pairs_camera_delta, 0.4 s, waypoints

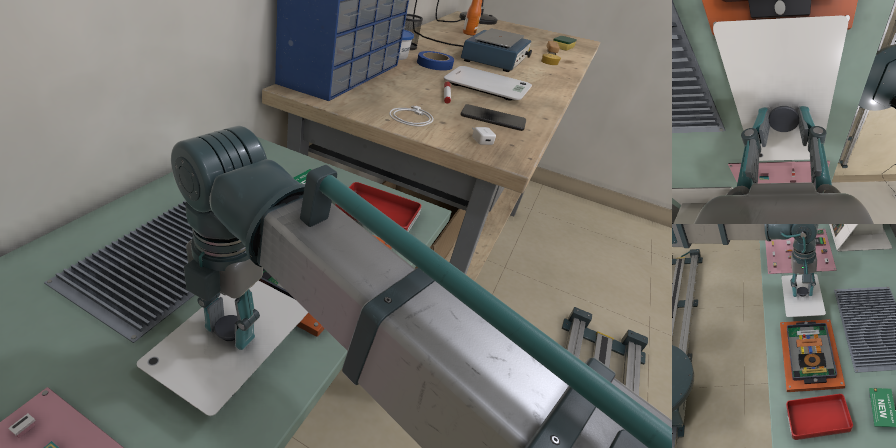R -134 129 580, -10 80 59, 86 37 -36, 36. Camera 509, 10 -80 -58

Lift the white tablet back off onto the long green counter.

position x=-16 y=+41 z=+6 rotation rx=-0.3 ry=-0.1 rz=+0.2 grip=-10
